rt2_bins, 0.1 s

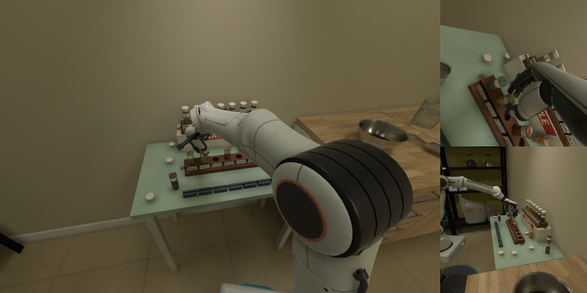R 628 331 99, 19 -20 -96, 73 68 1, 29, tips 21 39 177, 34 89 178, 9 90 178, -14 61 79, -31 59 72. Base. Head 7 38. Camera 27 169 614, 78 10 -62, 13 -99 0

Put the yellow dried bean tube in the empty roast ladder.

0 128 128 128 128 128 128 177 128 128 128 128 128 128 128 129 128 128 127 131 128 128 130 128 128 128 128 128
